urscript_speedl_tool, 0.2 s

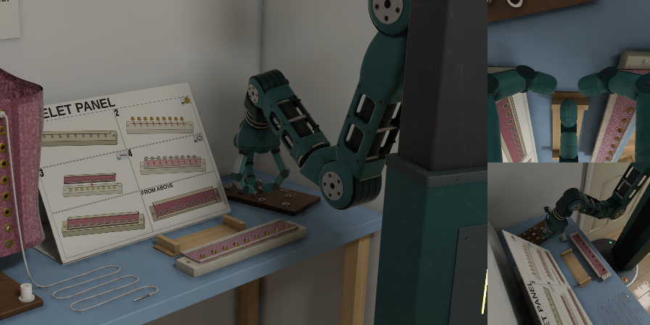R 41 575 1615, 2 100 -5, 28 -5 -96, 23, tips 0 -22 137, 17 10 136, -16 9 137. Base. Camera 1391, 1 30 95, 100 -3 0

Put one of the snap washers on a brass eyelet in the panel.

speedl(in_tool([0.070, -0.174, -0.006, 0.05, -0.05, 0.53]), a=5)
rq_move(220)
set_thumb([0.000, 0.000, 0.000])
set_index([-0.008, -0.005, -0.001])
set_middle([0.005, -0.002, -0.005])
set_base([0.000, 0.000, 0.00])
